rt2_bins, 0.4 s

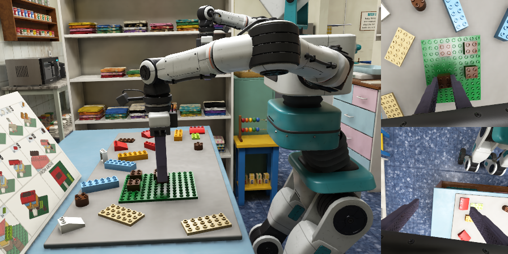R 341 -377 1080, 0 0 -100, 0 100 0, 128. L 473 296 901, 0 0 -100, 16 -99 0, 31. Base. Camera 369 1077 1222, 3 -97 -25, -100 -3 -3

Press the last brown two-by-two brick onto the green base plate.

0 128 128 128 128 128 128 0 135 123 123 129 129 119 255 128 128 128
